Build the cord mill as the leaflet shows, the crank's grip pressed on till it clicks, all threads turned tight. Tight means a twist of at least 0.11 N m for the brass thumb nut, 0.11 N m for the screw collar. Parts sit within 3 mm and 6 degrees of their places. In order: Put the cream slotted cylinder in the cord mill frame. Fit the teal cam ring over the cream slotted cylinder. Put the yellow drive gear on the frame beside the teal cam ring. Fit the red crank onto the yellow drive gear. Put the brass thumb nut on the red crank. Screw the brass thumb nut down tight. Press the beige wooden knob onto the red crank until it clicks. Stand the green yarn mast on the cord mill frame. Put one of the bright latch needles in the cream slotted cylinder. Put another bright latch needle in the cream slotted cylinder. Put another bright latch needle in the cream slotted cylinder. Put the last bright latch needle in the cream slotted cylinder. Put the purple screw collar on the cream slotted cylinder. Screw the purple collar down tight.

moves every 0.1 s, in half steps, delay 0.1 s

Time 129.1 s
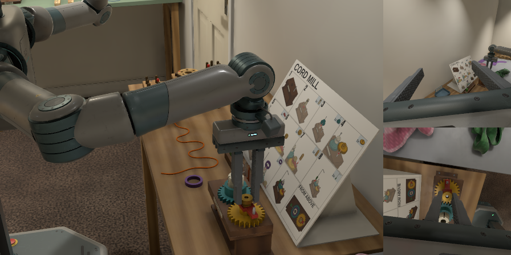C527 R523651461500600500401500489025e441599444 L466565647581507442443488419128e402622743

R500498502500650500500
R500498500500642500500
R498498500500604500500
R498498500500560500500
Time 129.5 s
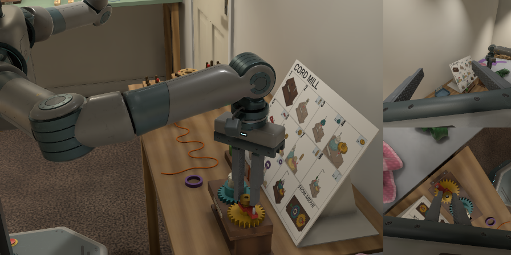C527 R523651461500600500423500564025e441598444 L466565647581507442443488419128e402622743

hold
hold
hold
hold
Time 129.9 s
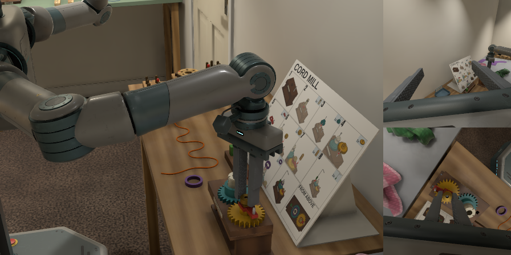C527 R523651461500600500435500576025e441599444 L466565647581507442443488419128e402622743

R498498502500454500510
R498496502500406500507e503496504
R496496503500366500500
R496496501500352500500
R496496501500348498500
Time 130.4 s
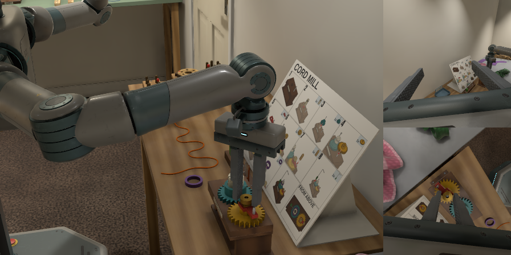C527 R523651461500600500412500547032e441598444 L466565647581507442443488419128e402622743

R496498501500346498500
R496498501500346500500e498496500
R496498501500346500500
R498496500500346500500
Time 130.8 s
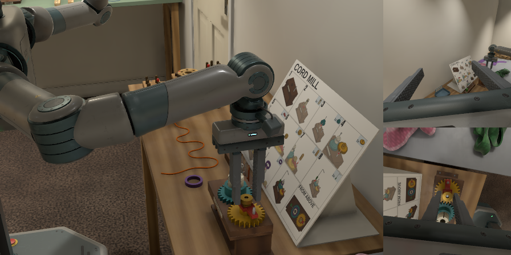C527 R523651461500600500406500466032e440599443 L466565647581507442443488419128e402622743

R498496500500346500500
R498496500500346500500
R498498500500346498500
R498498500500346498500
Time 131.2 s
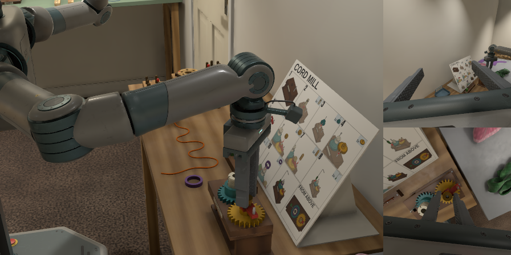C527 R523651461500600500463500407032e440599443 L466565647581507442443488419128e402622743

R498498498500346498500e504500501
R498496498500346500500
R498496500500346500500
R498496500500346500500
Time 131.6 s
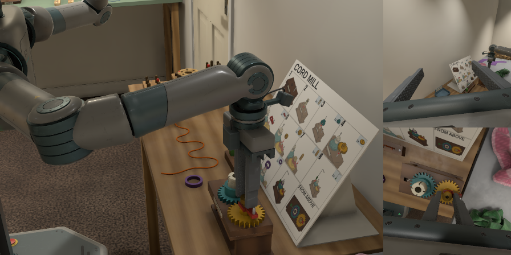C527 R523651461501600500545500411032e440599443 L466565647581507442443488419128e402622743

R498496500500346500500e505496505
R498498500498346500500
R498498500500346500500
R500496502500346500500
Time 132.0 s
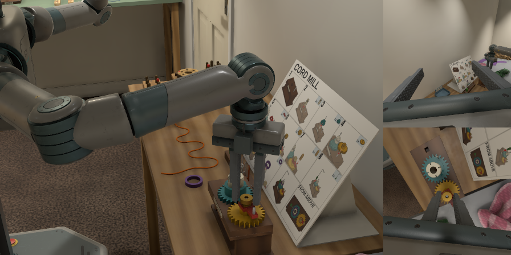C527 R523651461500600501597500474032e440599443 L466565647581507442443488419128e402622743

R498496502500346500500
R498496502500346498500
R498496502500346498500e505494503
R498498500500346500500
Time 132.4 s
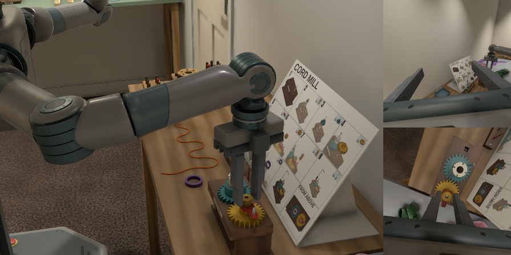C527 R523651461500600501583500555032e441600444 L466565647581507442443488419128e402622743

R498498500498354500500
R498496502500392500500
R498498502500438500500
hold
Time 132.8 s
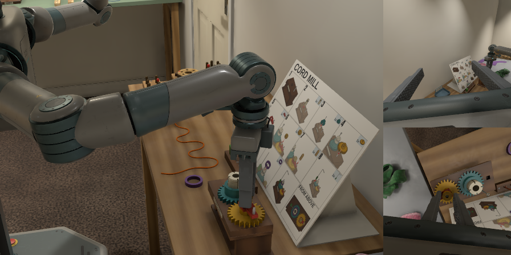C527 R523651461500600500519500598032e441599444 L466565647581507442443488419128e402622743

hold
hold
hold
R498496500500506500485
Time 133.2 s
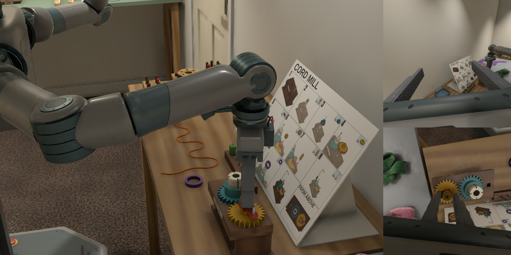C527 R523651461500600500508500600032e441599444 L466565647581507442443488419128e402622743

R498496500500518500500
R498496500500558500500
R498496500500600500500
R496496501500634500500
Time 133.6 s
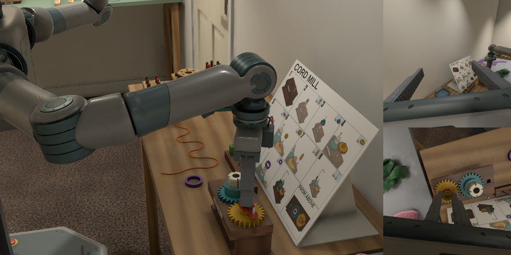C527 R523651461499600501524500597025e441599444 L466565647581507442443488419128e402622743

R496498501500648500500
R496498503500654500500e502494502
R496498503500654500500
R496498503500656500500
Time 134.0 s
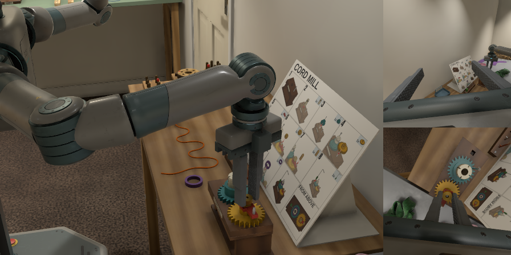C527 R523651461500600501586500550025e441600444 L466565647581507442443488419128e402622743

R496498503500654500500
R496498503500656500500
R496498503500654500500
R498498502500656500500e500496502
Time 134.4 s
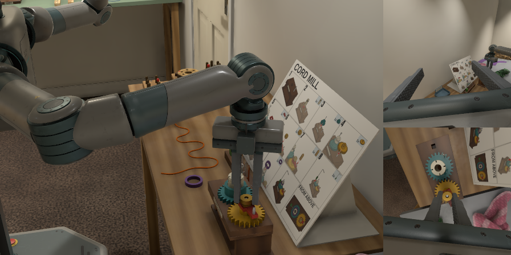C527 R523651461500600500595500468025e440599443 L466565647581507442443488419128e402622743

R499498504500656500500
R499498504500656500500
R499498504500654500500
R499498504502654498500
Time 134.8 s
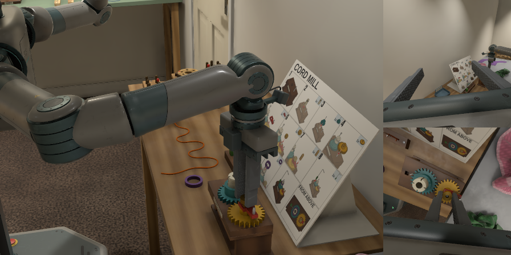C527 R522651461500600500538500408025e440599443 L466565647581507442443488419128e402622743

R501498504502654498500e502496502
R501498504502656498500
R500498502500656500500
R500498502500656500500
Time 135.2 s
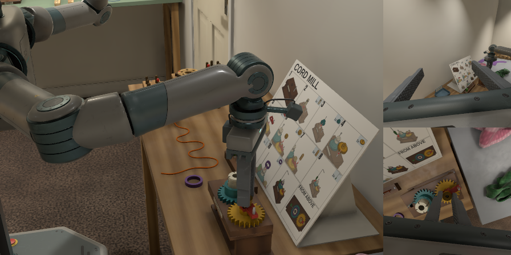C527 R522651461500600500456500410025e440599443 L466565647581507442443488419128e402622743

R500498502500656500500
R500498502500656498500e505498503
R500498502500654498500
R500498502500654498500
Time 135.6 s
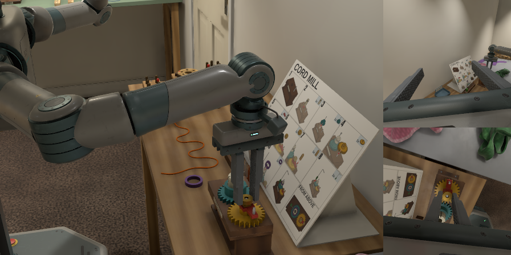C527 R523651461500600500403500474025e441599444 L466565647581507442443488419128e402622743

R500498500500654500500
R500498500500656500500e505492505
R500498500500648500500
R498498500500608500500
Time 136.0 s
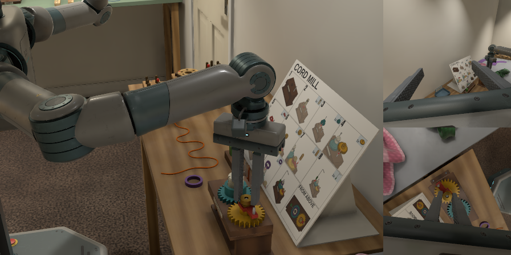C527 R523651461500600500416500555025e441599444 L466565647581507442443488419128e402622743

R498498500500562500500
hold
hold
hold
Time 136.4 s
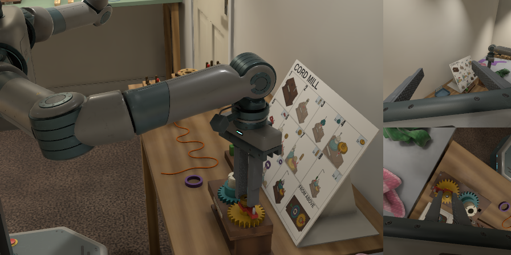C527 R523651461499600500442500581025e441598444 L466565647581507442443488419128e402622743

hold
R498498502500454500510
R498498502500408498507
R498496502500370498500
